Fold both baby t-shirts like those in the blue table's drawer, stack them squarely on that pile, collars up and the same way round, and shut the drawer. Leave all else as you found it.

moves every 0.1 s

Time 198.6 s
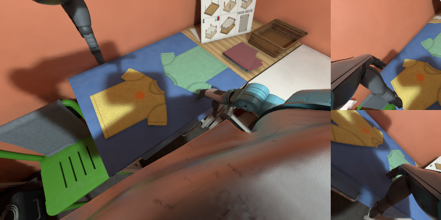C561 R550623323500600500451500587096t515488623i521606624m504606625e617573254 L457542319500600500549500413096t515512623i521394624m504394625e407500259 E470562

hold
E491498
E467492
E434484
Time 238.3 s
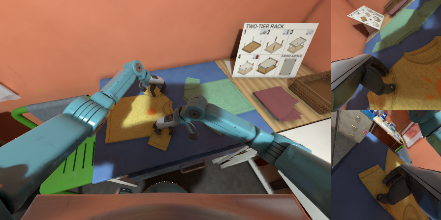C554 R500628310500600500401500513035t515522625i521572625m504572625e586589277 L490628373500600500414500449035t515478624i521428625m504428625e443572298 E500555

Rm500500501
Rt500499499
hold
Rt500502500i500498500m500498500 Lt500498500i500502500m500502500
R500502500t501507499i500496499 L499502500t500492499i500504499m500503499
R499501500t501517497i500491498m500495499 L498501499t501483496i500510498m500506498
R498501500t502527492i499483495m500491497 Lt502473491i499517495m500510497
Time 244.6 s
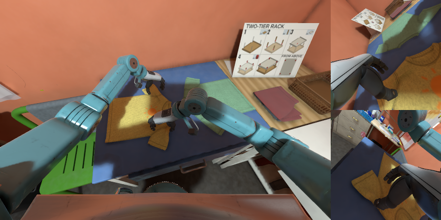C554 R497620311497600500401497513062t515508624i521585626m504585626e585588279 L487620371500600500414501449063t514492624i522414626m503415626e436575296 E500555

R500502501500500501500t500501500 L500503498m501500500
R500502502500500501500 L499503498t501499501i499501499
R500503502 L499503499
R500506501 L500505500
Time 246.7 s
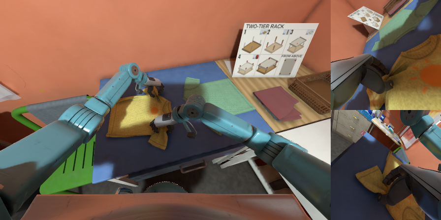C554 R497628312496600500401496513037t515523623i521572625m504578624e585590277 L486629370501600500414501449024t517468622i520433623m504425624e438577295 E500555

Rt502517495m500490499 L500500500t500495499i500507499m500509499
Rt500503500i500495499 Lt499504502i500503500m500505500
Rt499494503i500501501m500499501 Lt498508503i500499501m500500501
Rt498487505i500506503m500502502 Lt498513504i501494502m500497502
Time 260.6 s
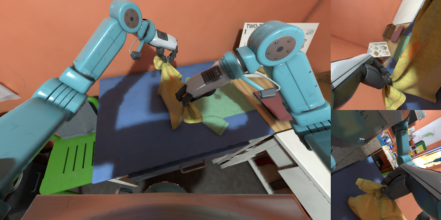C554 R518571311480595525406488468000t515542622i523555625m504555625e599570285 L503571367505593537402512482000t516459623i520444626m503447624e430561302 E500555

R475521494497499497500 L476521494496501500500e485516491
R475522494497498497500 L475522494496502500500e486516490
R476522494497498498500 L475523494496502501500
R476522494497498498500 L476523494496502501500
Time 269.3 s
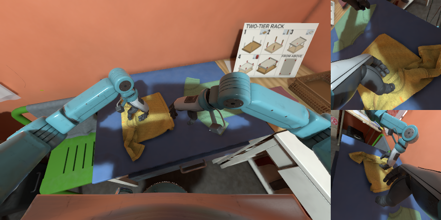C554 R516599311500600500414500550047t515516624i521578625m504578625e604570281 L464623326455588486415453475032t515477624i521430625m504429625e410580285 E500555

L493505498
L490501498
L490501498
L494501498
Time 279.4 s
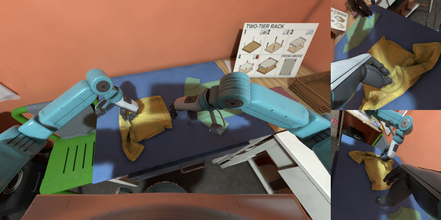C554 R516599311500600500414500550047t515516624i521578625m504578625e604570281 L456619324467594490410466473000t515460624i521445626m504446624e398579278 E500555

Lt500509500i499491499m500488502
Lm500494501
Lt500503500i500498500m500498500
Li500501500m500501500
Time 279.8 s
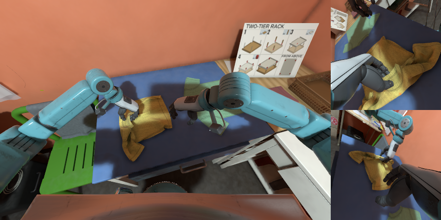C554 R516599311500600500414500550047t515516624i521578625m504578625e604570281 L456619324467594490410466473015t515468624i521438625m504438625e398579278 E500555

L500499500500500501500t500499500
L500497500499500503500
L500496500498500505500
L500496500498500506500
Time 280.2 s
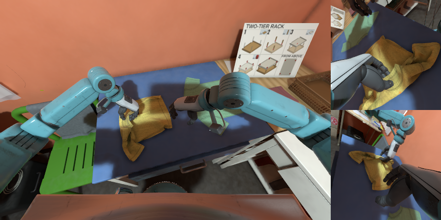C554 R516599311500600500414500550047t515516624i521578625m504578625e604570281 L456618324463592488412461474013t515467624i521439625m504439625e400578279 E500555

L500497500499500505500
hold
hold
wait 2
L498501499
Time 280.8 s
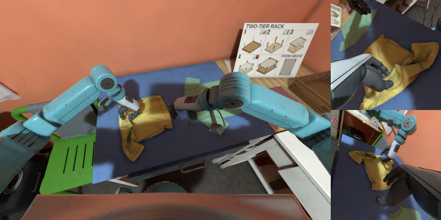C554 R516599311500600500414500550047t515516624i521578625m504578625e604570281 L455617324460591488413458474013t515467624i521439625m504439625e401578281 E500555

L497501499t500498500i500501500m500503500
L497501499t500495500i500504500m500505500
Lm500505500
Lt500496500i500504500m500506500
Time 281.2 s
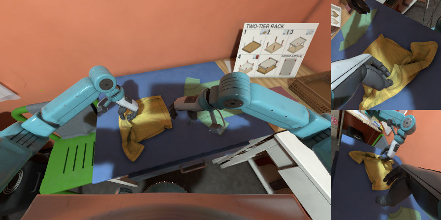C554 R516599311500600500414500550047t515516624i521578625m504578625e604570281 L454617324460591488413458474006t515464624i521442625m504443626e400578280 E500555

Lt500496500i500504500m500506500
Lt500496500i500504500m500506499
Lt500496500i500504500m500506499
Lt500495500i500505500m500505500
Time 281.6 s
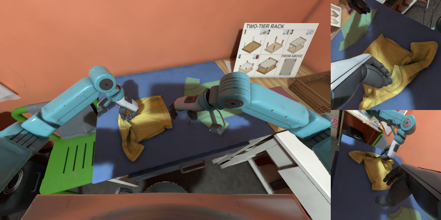C554 R516599311500600500414500550047t515516624i521578625m504578625e604570281 L454617324460591488413458474000t515460625i521446626m504450625e400578280 E500555

Lt500494500i500505500
Lt500493499i500506499
Lt500490497i500507498m500504498
Lt502476490i498516493m501509495
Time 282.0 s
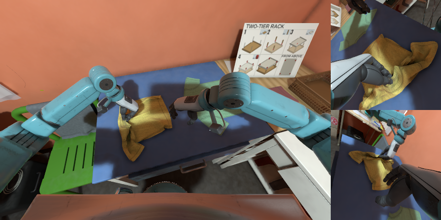C554 R516599311500600500414500550047t515516624i521578625m504578625e604570281 L454617324460591488413458474000t515460626i521448626m504451627e400578280 E500555

Lt504465483i497523489m501513493
Lt505462480i498525487m502513492
L498498500500500498500i500525487
L492491498502500492500
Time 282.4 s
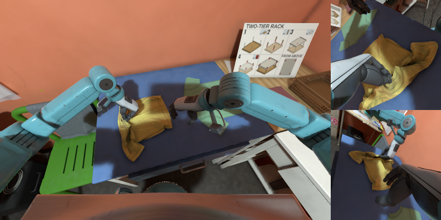C554 R516599311500600500414500550047t515516624i521578625m504578625e604570281 L454617324460591488413459474000t515458625i521449626m504454625e400578280 E500555

L486484496504500487500
L482482495505500485500
L482484495504500485500
L482488495504500486500
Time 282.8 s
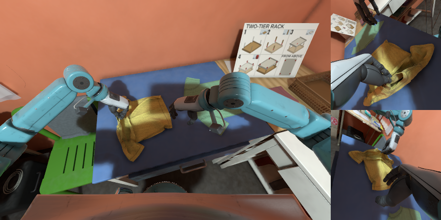C554 R516599311500600500414500550047t515516624i521578625m504578625e604570281 L449611322479598494406478472000t514456624i521449626m503454625e389576271 E500555

L481490495504500486500m502511493
L480492494504500486500
L483493495503500488500
L491496498502500493500
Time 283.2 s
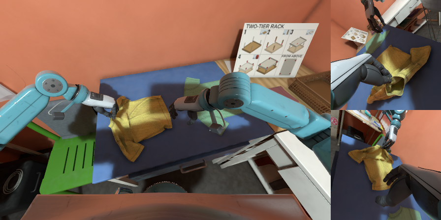C554 R516599311500600500414500550047t515516624i521578625m504578625e604570281 L442607320498600499404498472000t514456624i521449626m504453625e380572259 E500555

hold
hold
L500500500
hold
hold
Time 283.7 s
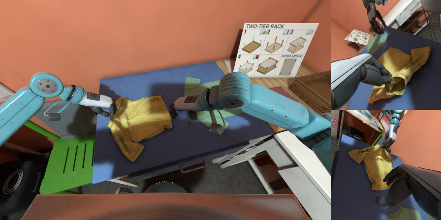C554 R516599311500600500414500550047t515516624i521578625m504578625e604570281 L441607320500600500404500472000t514456624i521449626m504452626e379572258 E500555

hold
hold
hold
hold
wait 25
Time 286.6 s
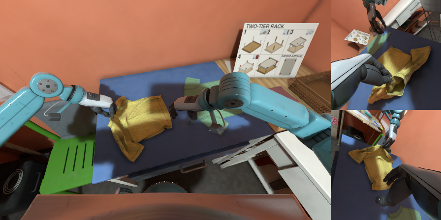C554 R516599311500600500414500550047t515516624i521578625m504578625e604570281 L441607320500600500404500472000t514456624i521449626m504452626e379572258 E500555

L498501499500500499500
L489506497502500493500
L478511494504500487500
L471514492505500483500
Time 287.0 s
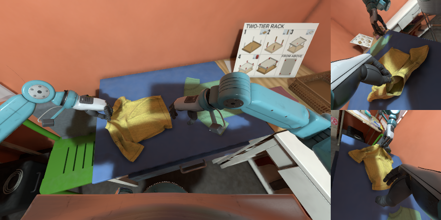C554 R516599311500600500414500550047t515516624i521578625m504578625e604570281 L436610319513599503405513472000t514456624i521449626m504452626e376571252 E500555

L471515492505500483500
L474518494505500484500
L478521495505500485500e502510480
L480523495505500485500
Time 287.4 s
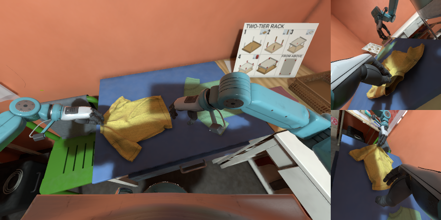C554 R516599311500600500414500550047t515516624i521578625m504578625e604570281 L427616317533594509410534473000t514456624i521449626m504452626e374572240 E500555

L481522495504500486500
L487518496503500490500
L493514498502500495500
L496513499501500498500
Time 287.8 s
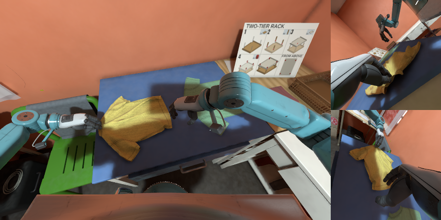C554 R516599311500600500414500550047t515516624i521578625m504578625e604570281 L422624315547587514417549475000t514456624i521449626m504452626e378579237 E500555

L496512499500500499500
hold
L499503499500500500500
L500500500
hold
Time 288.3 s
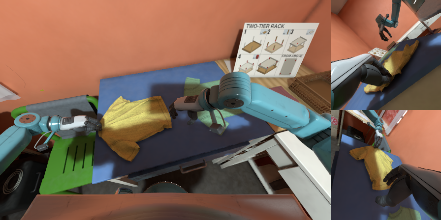C554 R516599311500600500414500550047t515516624i521578625m504578625e604570281 L421626315548587514417550475000t514456624i521449626m504452626e379581237 E500555

hold
hold
hold
hold
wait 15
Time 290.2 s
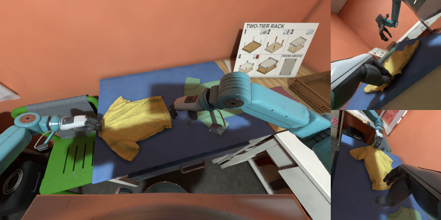C554 R516599311500600500414500550047t515516624i521578625m504578625e604570281 L421626315548587514417550475000t514456624i521449626m504452626e379580237 E500555

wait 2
Lt505468484i497522489m501512493
Lt503483491i499511494m500503496
Lt501504499i500493500m500490499
Lt501515500i499488500m501484499
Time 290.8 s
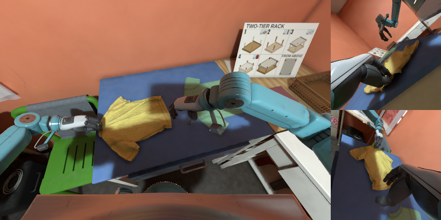C554 R516599311500600500414500550047t515516624i521578625m504578625e604570281 L421626315548587514417550475000t515457623i522444626m504446625e379580237 E500555

Lt500517501i499487500m501485500
hold
Lt500505500i500497499m500497500
Lt500501500m500501500
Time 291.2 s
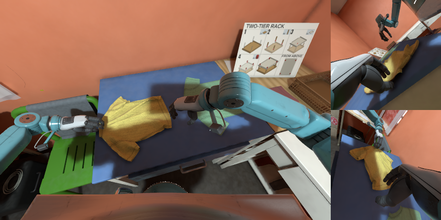C554 R516599311500600500414500550047t515516624i521578625m504578625e604570281 L421626315548587514417550475021t515471624i521435625m504434625e379580237 E500555

L498498500i500501500
L494493499
L491487498
L490485497
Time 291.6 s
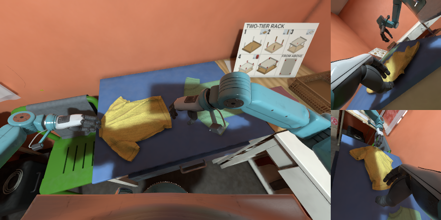C554 R516599311500600500414500550047t515516624i521578625m504578625e604570281 L419623314548587514417550475021t515472624i521435625m505436625e378579237 E500555

R499500504500502500500t500504500i500496500m500495500 L492485499499498501500t500505500i500495500m500495500
R495501513500505500500t500505500i500495500 L498484507497491504500t500506500i500493500m500493500
R491502522500507500500i500495500m500495500 L504483513496486507500e488480494
R490503525500509500500t500502500i500499500m500499500 L507483516496484508500t500503500e487476496
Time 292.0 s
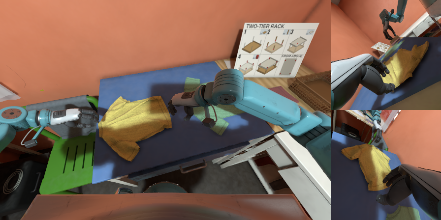C554 R514599317500600500418500557037t515520624i521573625m504572625e601571283 L418616318539590516418543462033t515477624i521429625m505429625e374573234 E500555

R490503526500509500500t501510498i500494499m500497499 L507483516496483507500
R490504525500509500500t500501500i500498500m500499500 L507483516496483507500
R490503525501509500500t500505499i500495499m500497499 L507483516495483508500
R490503525501509500500t499497501i500501501m500501501 L507483516495483508500
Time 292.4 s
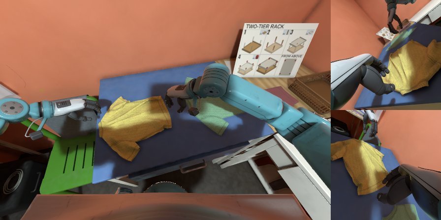C554 R510601328500600500426500567029t515525623i521569625m504570625e594572287 L420610325524595518426530440034t515478624i521428625m505429625e369562236 E500555

R490503525501509500500 L507485517496483506500
R491504525500509500500t500497501 L508491520496483504500
R491504525500508500500 L509497524495484503500
R491504525500508501500 L509499526494484502500
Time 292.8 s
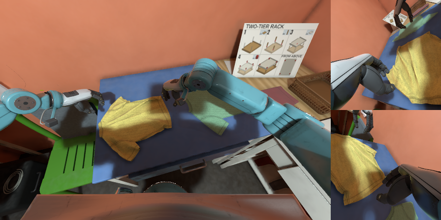C554 R506603338500600499434501576034t515522624i521571626m504572626e587573291 L423607333514598515440521423034t515478624i521428625m505429625e369560243 E500555

R492503525501508500500 L508500526494483502500
R492503524501508500500 L508500526495483503500
R491504524501508500500 L508500526495484503500
R491504524501508500500 L508499526495484503500
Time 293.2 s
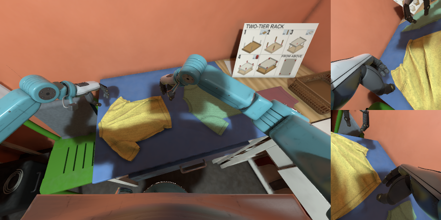C554 R503604347500600500442500582034t515522625i521571626m504572626e579572294 L426607342508599511456513411034t515478624i521428625m505429625e376570254 E500555

R492504525501508500500 L508500526495484503500
R492504525500508500500 L509500526495484503500
R491504525500508500500 L509500525495484503500
R491504524501508500500 L509499525495484503500
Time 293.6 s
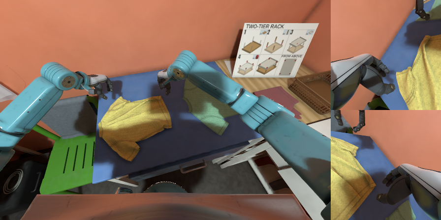C554 R499606357500600499452501588034t515522625i521571626m504572626e571571297 L429607353503600504478504403034t515478624i521428625m505429625e386576267 E500555

R493503520501507500500 L507499522495486502500
R496501512 L504500512
L501500504500497501500
hold
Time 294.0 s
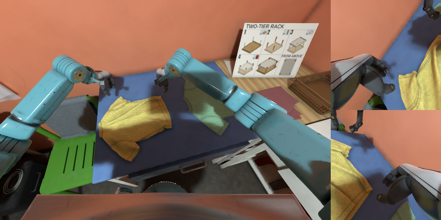C554 R497606363500600500458500591034t515522625i521571626m504572626e566569298 L431607359500600500491500400034t515478624i521428625m505429625e392577274 E500555

R500500499
hold
hold
R496508500500501500500t500498500i500502500m500502500 L503508501500507500500t500498500i500501500
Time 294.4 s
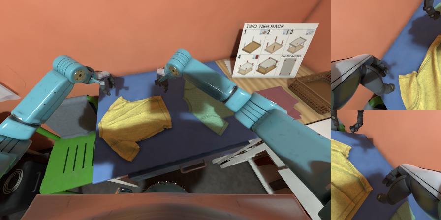C554 R497607363500600500458500591034t515522625i521571626m504572626e566570298 L431607359500600500490500401034t515478624i521428625m505429625e392577274 E500555

R492516501500502501500 L506515503501514500500t501494499i500503499m500501499
R489520501t500498500e491505499 L507520504501517499500t500498500i500502500m500502500
R489519501501501500500 L507520505501517499500t500496500i500502500m500501500
R490519501501501500500 L508520505501517499500t500493499i500505500m500502500
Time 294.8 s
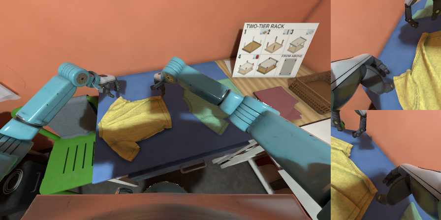C554 R493614363500600500460500592038t515520625i521573626m504574626e562571297 L434615360501600501467501406028t515473624i521431625m505430625e393577273 E500555

R490519501501501500500 L508519505501517500500t500502500i500499500m499500500
R490520501501501501500 L507519504501517500500i500498500
R490519500501501501500 L506518504501516500500
R494516500 L504515503501510499500
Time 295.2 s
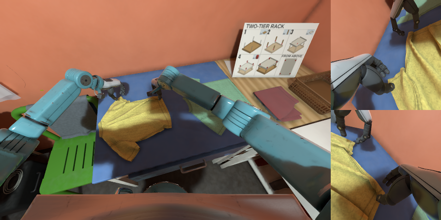C554 R489622364499600501461498592038t515520625i521573626m504574626e558574296 L437622362501600502446502416030t515476624i521430625m504430625e395578275 E500555

R498511500 L502512501
R500509500 L500511499
R500509500 L500510500
R500509500 L500510500
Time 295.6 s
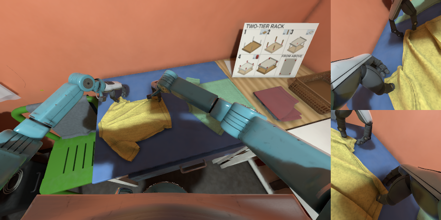C554 R489626364499600501461498592038t515520625i521573626m504574626e556576295 L437627362502600502445503417031t515476624i521430625m504430625e396580275 E500555

R500508500 L500509500
R500505500 L500506500
hold
hold
Rt500502500i500498500m500499500 L499502499499500501500t500498500i500502500m501502500
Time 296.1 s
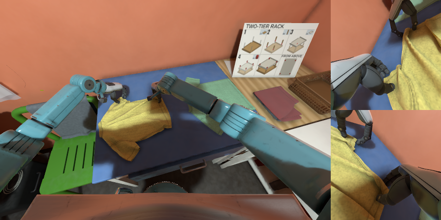C554 R489628364499600502461498592038t515520624i521573626m504574626e556576294 L437628362502600502445503417031t515476624i521430625m504430625e397580275 E500555

Rt500504500i500496500m500496500 L499502498498500501500t500496500m501501500
R500501499t500505499i500496499m500498499 Lt501488497i500507498m500503499
Rt501512498i500492498m500495499 Lt502478494i499513496m500507498
Rt500501500i500498500m500499500 Lt502478493i499514496m500508498
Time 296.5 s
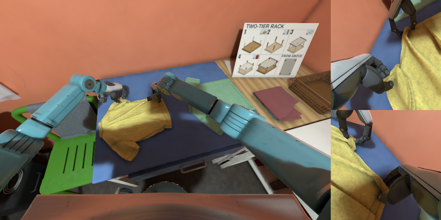C554 R489628363499600502461498592028t515526624i521568625m504570625e556576294 L437629362501600500445501417013t516465622i521438623m504434624e397580275 E500555

Rt501504500i500497500m500498500 Lt501488496i500508498m500505499
R501500500t501507498i500494499m500496499 L500500500t500499500i500502500m500502500
Rt501509498i500493498m500495499 Lt499503502i500500501m500500501
Rt500508498i500494499m500495499 Lt499505502i500498501m500499501
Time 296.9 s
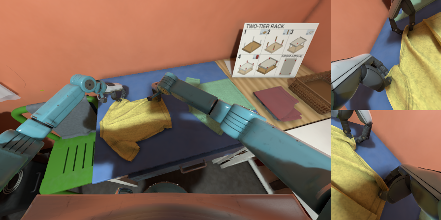C554 R489628363499600502461498592015t516533622i521561624m504566624e556577294 L437629362501600501445501417002t516458620i521442623m504439623e397580275 E500555

Rt500507498i500495499m500496499 Lt499505502i500498501
R500500499t500509497i500493498m500495499 L499500499t500505502i500497501m500499501
Rt501510497i500492498m500495499 L499500498t499508503i501497502
R501500499t501513496i500491497m500494499 L498500497t500503502m500499501
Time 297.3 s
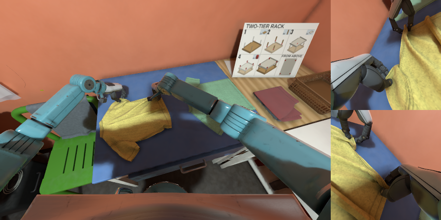C554 R489628363499600502461498592002t516541620i521556623m504560623e556577294 L437629361501600501445501416010t516464623i521439624m504437625e397580275 E500555

R501500499t502515494i499489496m500494498 L498501497t500495499i500503499m500502499
R501500498t502521490i499484493m501493497 L498502497t502483494i499511496m500506498
R500500498t503522490i499482493m501493498 L498501497t503473488i499518493m500510496
Rt503522489 L498500498t503476487i499516493m500509496
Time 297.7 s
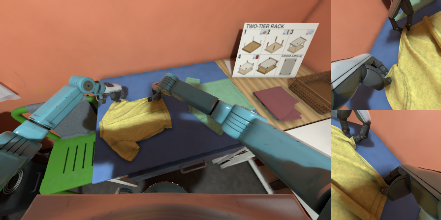C554 R489628362499600502461498592000t516543621i524555624m505555622e557577294 L436629360501600500445501416000t516457621i521443623m504442623e396580274 E500555

Rt503522489i496482492m500494498 Lt503477488
Rt503523488m500492497 Li499517492m501505498
Ri495482492 Lt504477488i499518492m501506498
Rt506523489i499481491
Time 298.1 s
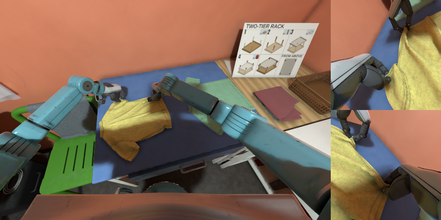C554 R489628362499600502461498592000t512544620i519554624m504555623e557577294 L436629360501600500445501416000t515455621i520442624m504444623e395580274 E500555

Ri501480491 Li500519492
Rt507524488m501491496
Ri499479490m500490496 Lt504476488m500507498
Rt506525488 Lm500506498
